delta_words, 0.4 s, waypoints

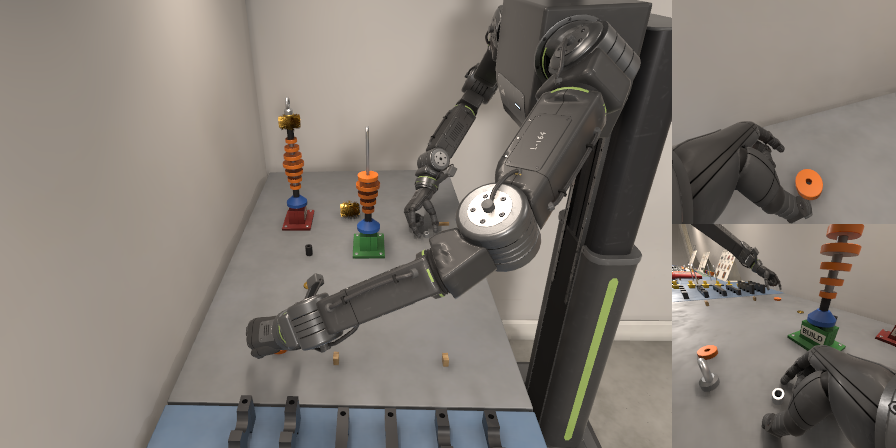R 209 649 1089, 26 82 -51, -90 0 -45, 27, tips 12 10 104, 12 63 105, 6 36 62, -9 34 56, -18 33 50. L -143 607 662, 3 82 58, 100 0 -6, 44, tips 13 0 105, 13 -78 106, 5 -37 62, -9 -33 56, -18 -33 51. Base. Camera 663, -2 49 87, 100 4 0

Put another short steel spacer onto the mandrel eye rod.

R down 2 tipaway 0 close 10t500507500i500492500m500500500r500500499l500500500 L right 0 open 1t500501500i500500500m500500500r500500500l500500500 B500500500
